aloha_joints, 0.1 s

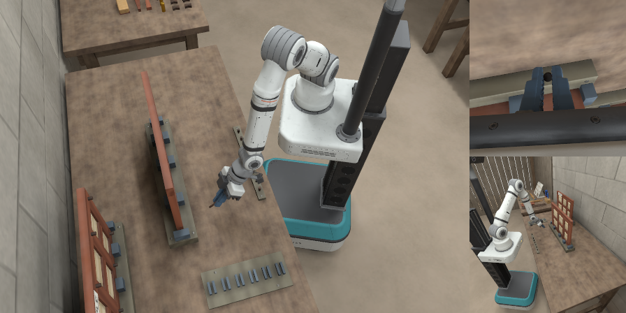R joints -63 40 125 39 -22 -3, 349 450 73, 45 35 -82, -45 88 13, 9. Torso joints 551. Base. Camera 177 1111 1334, 9 -56 -82, -99 -16 0
[-1.100, 0.697, 2.188, 0.687, -0.390, -0.050, 0.08, 0.551, 0.000, 0.000, 0.000]

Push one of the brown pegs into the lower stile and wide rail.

[-1.158, 0.796, 2.121, 0.776, -0.666, -0.110, 0.00, 0.551, 0.000, 0.000, 0.000]
